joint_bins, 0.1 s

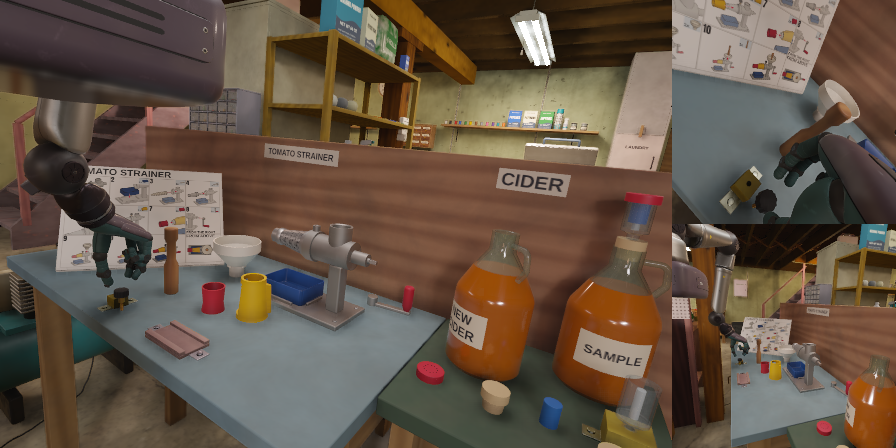R joints -62 79 9 106 52 -47 -3, 284 349 832, -1 0 -100, 97 25 0, 34, tips 15 22 124, 24 71 126, 7 71 125, -10 40 66, -22 39 60. Torso joints 901. Camera -37 -335 1110, 82 53 -21, 56 -82 9

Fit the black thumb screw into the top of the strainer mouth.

128 132 128 125 127 128 128 84 128 127 128 128 129 128 128 128 128 128 128 128 128 128 128 128
